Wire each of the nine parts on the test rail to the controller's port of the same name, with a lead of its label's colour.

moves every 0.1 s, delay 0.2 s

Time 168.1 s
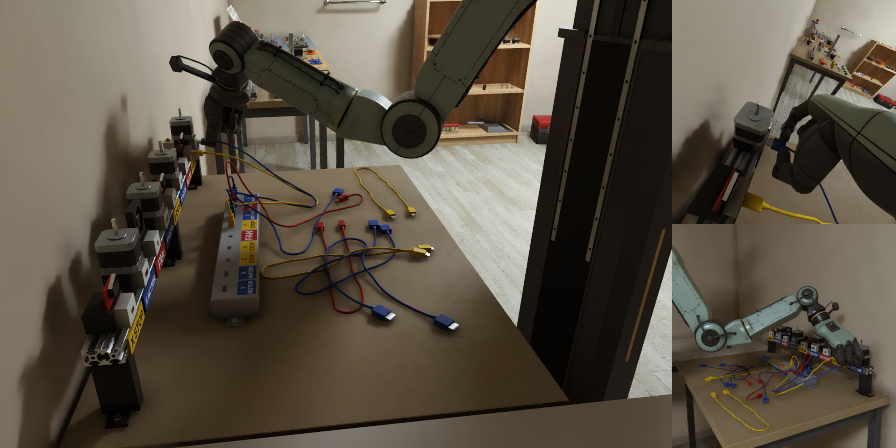C525 R434580527472596500495499600004t522538627i529569631m508554575r486552568e534556475

R498501500
R498501500t505512495
R498501500
hold
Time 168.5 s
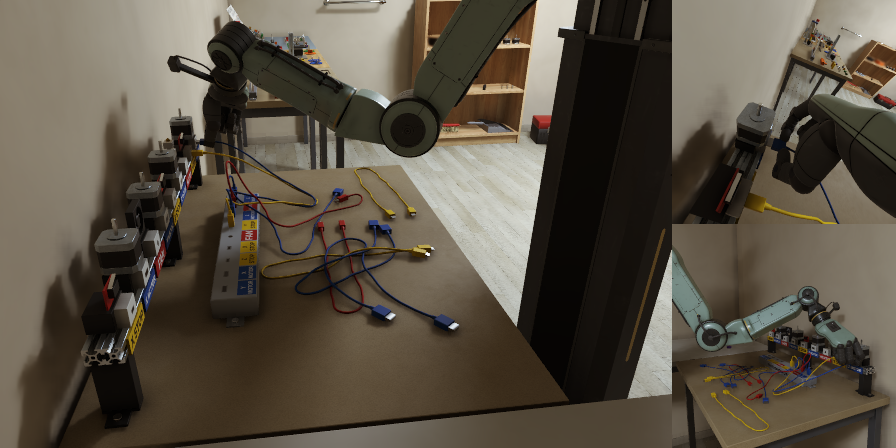C525 R434580527472596500495499600004t522538628i529569631m508554575r486552568e534556476

R497500500
R496500500
R495500499
hold
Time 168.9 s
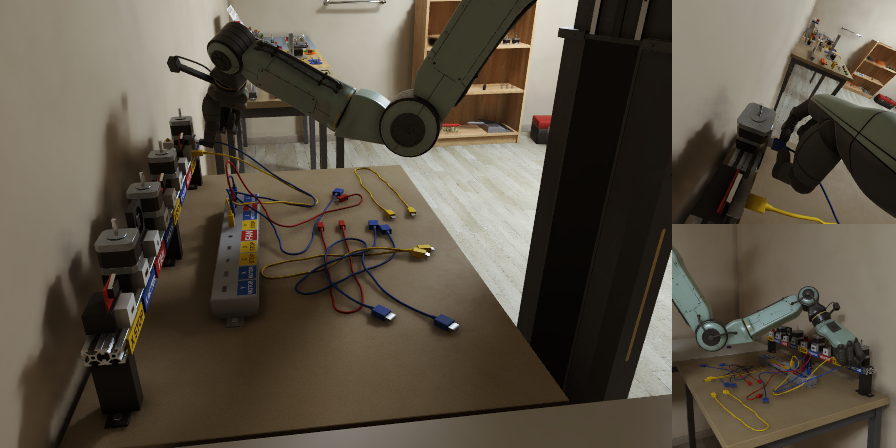C525 R433580527472596500495499600004t522538628i529569631m508554575r486552568e533556476

Rt506512495
hold
hold
R495500499t507518492i500481487
R494500499t507519491i500480486
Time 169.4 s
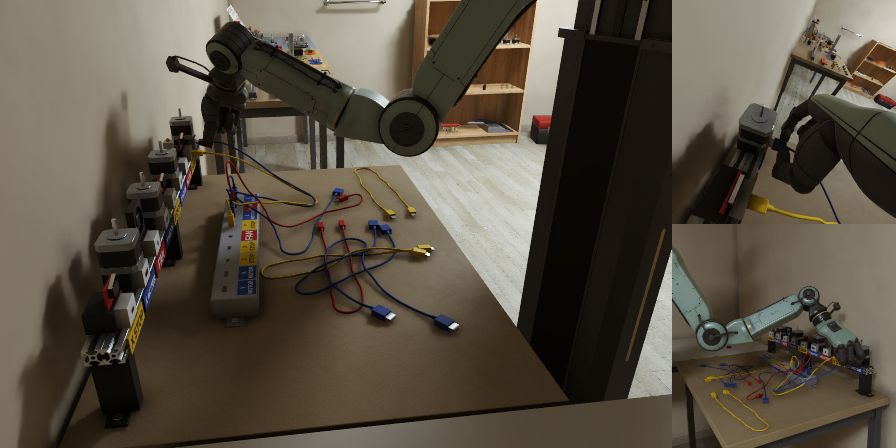C525 R433580527472596500495499600004t522538628i529569631m508554575r486552568e533556476

R494500499t506520490
R494500499i504481488
R493500499
R492500498
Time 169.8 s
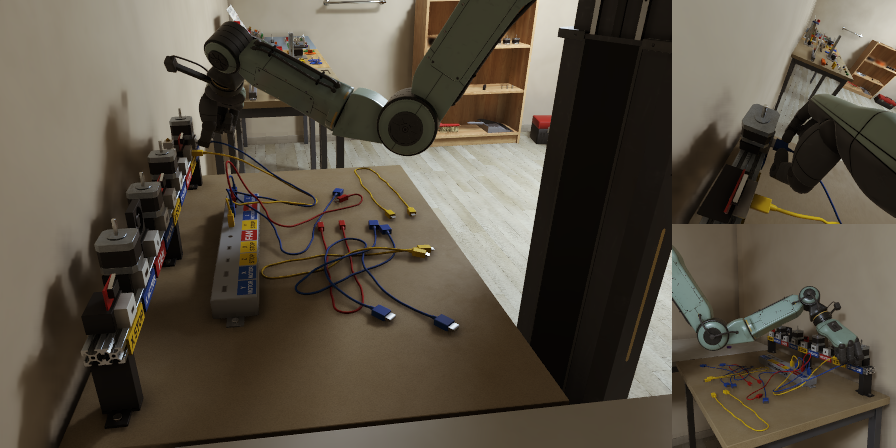C525 R432580526472596500495499600005t525537628i525569630m508554575r486552568e532555476

hold
R493499499
R494499500
hold
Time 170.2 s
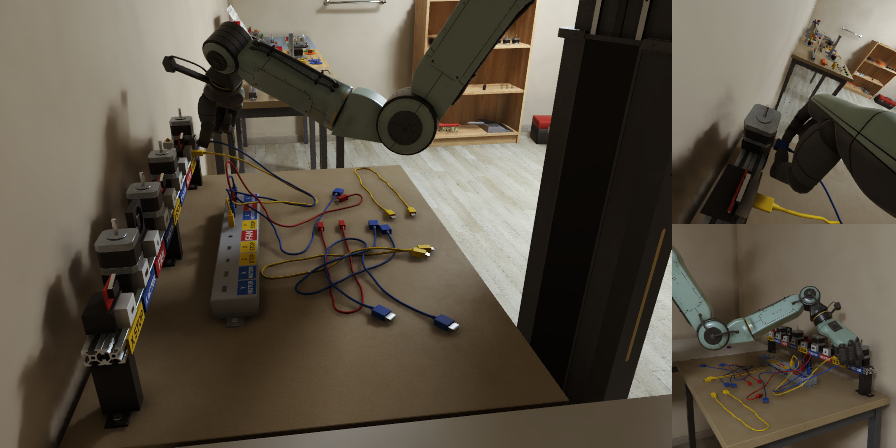C525 R431580526472596500495499600005t524538628i524569630m508554575r486552568e532555475

hold
hold
hold
R496499501
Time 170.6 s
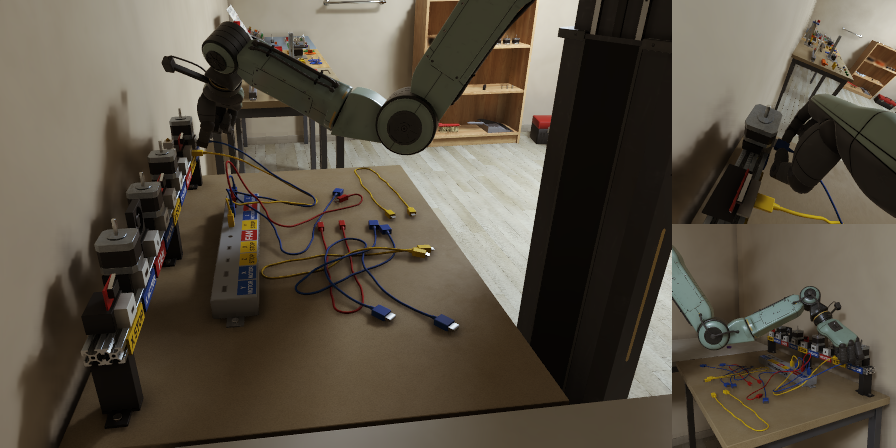C525 R431580526472596500495499600005t524538628i524569630m508554575r486552568e532555475

R496499502
R496500503
hold
R495499503
R493500502500501499500
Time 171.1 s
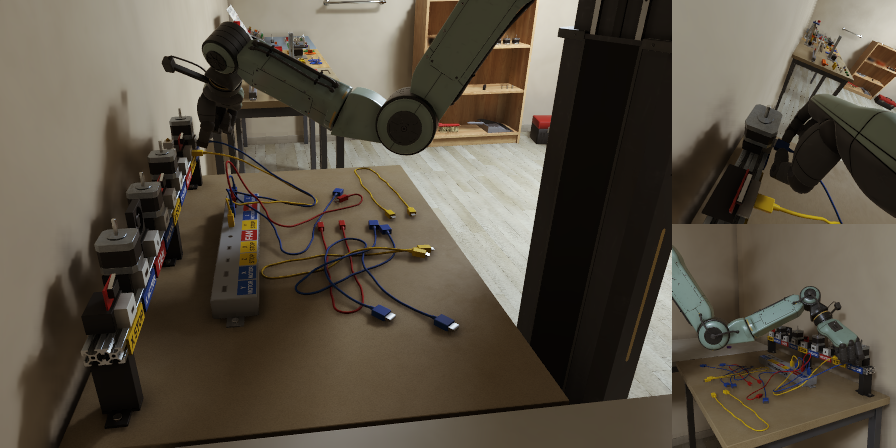C525 R431580526472596500495499600005t524537628i524569630m508554575r486552568e532555476

R492500503
hold
R493499501
R494500501
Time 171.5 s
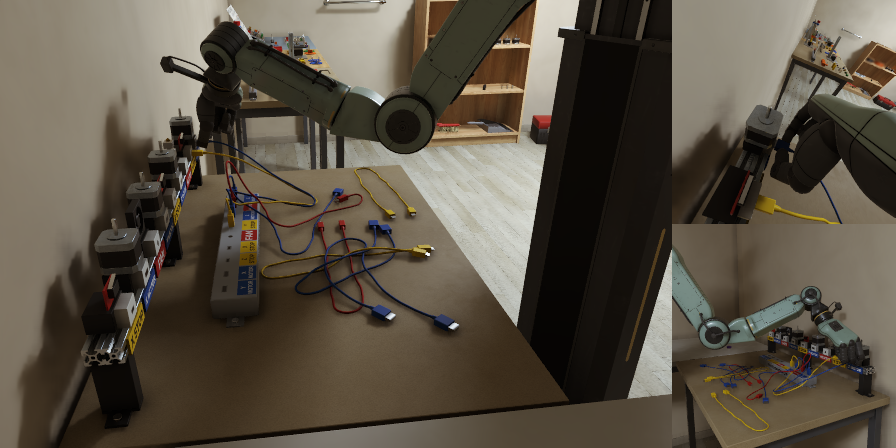C525 R431580526472596500495499600005t523537628i524569630m508554575r486552568e531554476

hold
hold
R498500502t502511495i502490494
R501500502t500499500i500499500
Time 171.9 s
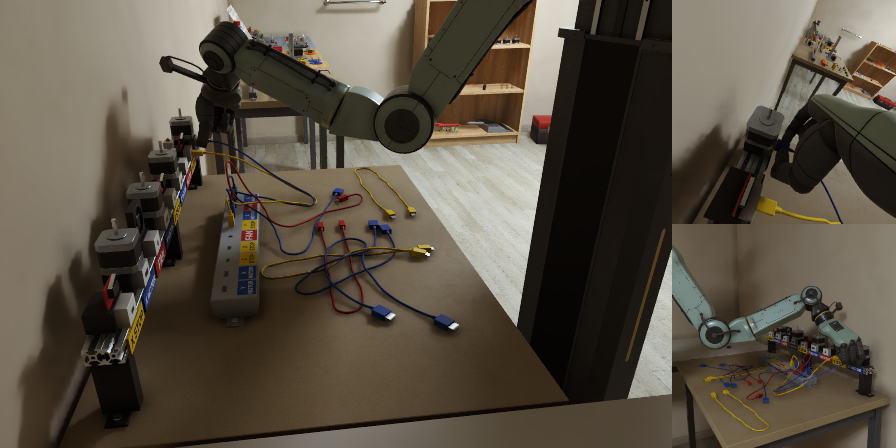C525 R430580526472596500495499600005t523538628i524569631m508554575r486552568e531554476

R502501502i500501500
R502501501t500499500
R507500501t500499500i500501500
R511500501t500499500i500501500
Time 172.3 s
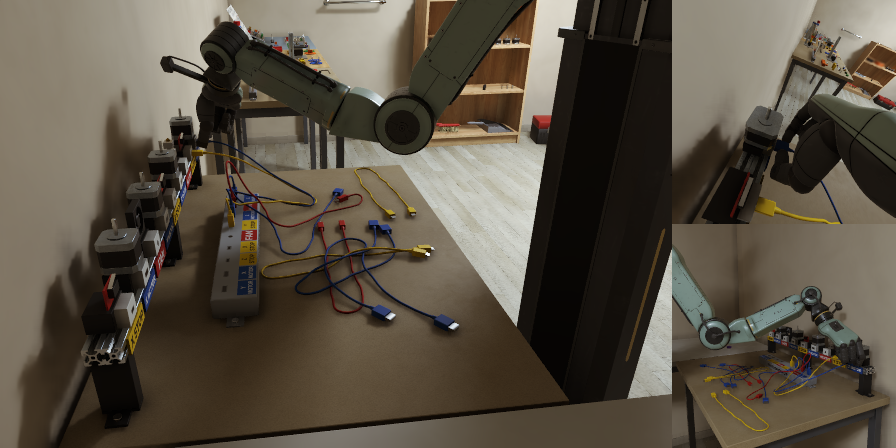C525 R431580527472596500495499600007t523536629i524570631m508554575r486552568e531555476

R511499500t500496500i499504500
R508498498
Rt499499500i499505500m500499506r500498505
Rt499503500m500499507r500497508
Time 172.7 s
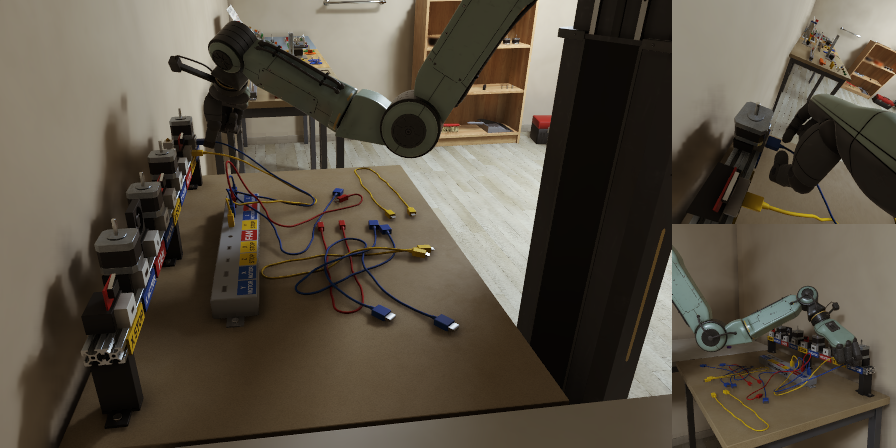C525 R435580527472596500496499600011t523533629i524573631m508554575r486552568e534556475

Rt499502500i500497500m500499513r500497511
Rt500504500i501495500
Rt500505500i501494500
Ri501494500
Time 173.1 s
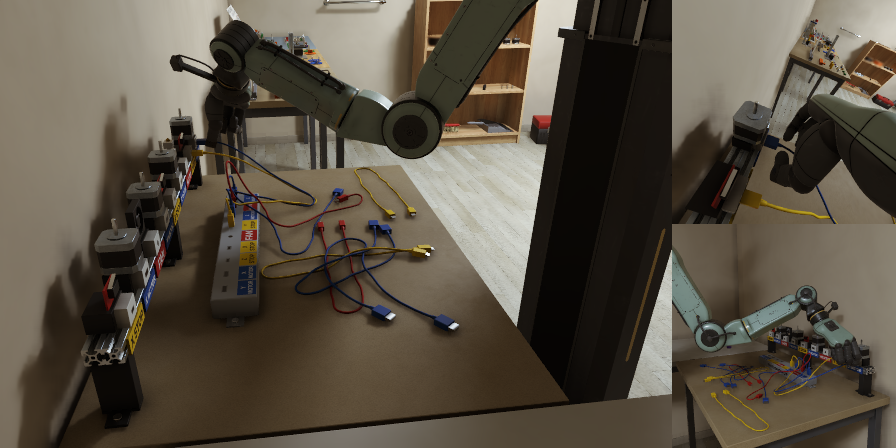C525 R435580526472596500496499600010t522534629i524574631m508552587r486549578e535556475

Rt500503500i501495500
Rt500502500i501494500
Rt499503500i500494500
Rt500504500
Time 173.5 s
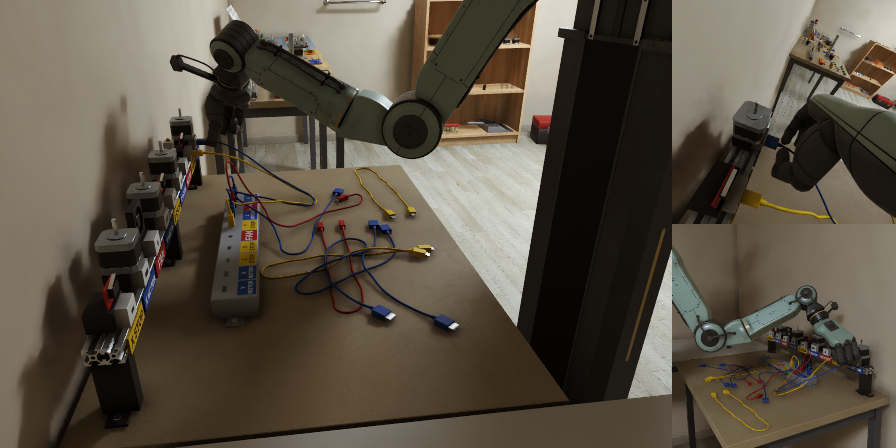C525 R435580526472596500496499600001t523539629i525567631m508552590r486549580e535556475

Rt500505500
Rt500505500
Rt500505500
Rt500500499i500499499
